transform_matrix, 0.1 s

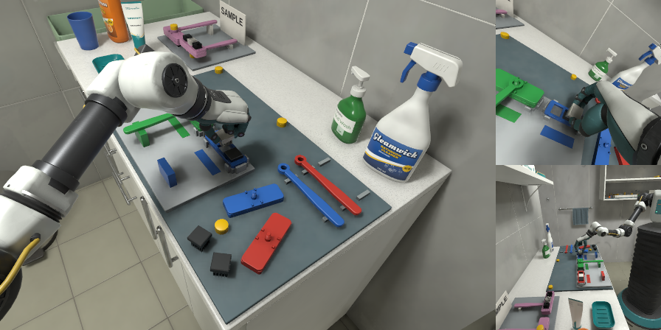R 660 -292 84, 18 4 -98, 81 -57 12, 23, tips 16 29 124, 24 67 125, 7 66 125, -10 43 56, -22 42 51. Base. Camera 223 -492 485, 66 22 -71, 36 -93 4
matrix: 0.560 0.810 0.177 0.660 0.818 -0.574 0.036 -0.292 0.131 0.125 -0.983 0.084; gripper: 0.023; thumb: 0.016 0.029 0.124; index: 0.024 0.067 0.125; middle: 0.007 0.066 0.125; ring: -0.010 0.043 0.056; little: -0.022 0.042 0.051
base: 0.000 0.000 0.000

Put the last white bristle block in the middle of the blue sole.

matrix: 0.552 0.814 0.182 0.661 0.823 -0.567 0.043 -0.292 0.138 0.126 -0.982 0.076; gripper: 0.008; thumb: 0.019 0.059 0.111; index: 0.022 0.050 0.120; middle: 0.006 0.051 0.118
